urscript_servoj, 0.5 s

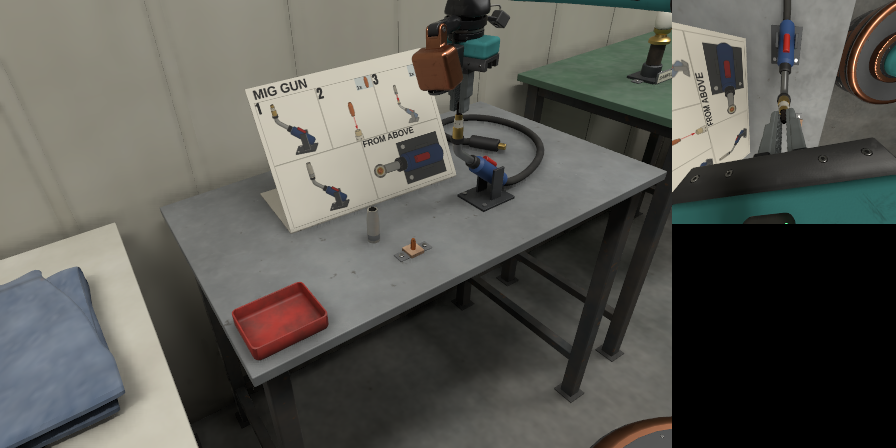R joints -8 3 89 0 88 -98, 679 91 235, 0 1 -100, -96 -29 0, 8. Camera 33 687 577, 74 -37 -57, -49 -87 -8
servoj([-0.1449, 0.0440, 1.5549, 0.0047, 1.5352, -1.7187])
rq_move(235)

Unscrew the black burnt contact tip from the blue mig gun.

servoj([-0.1471, 0.0439, 1.5553, -0.0016, 1.5356, -2.9014])
rq_move(254)
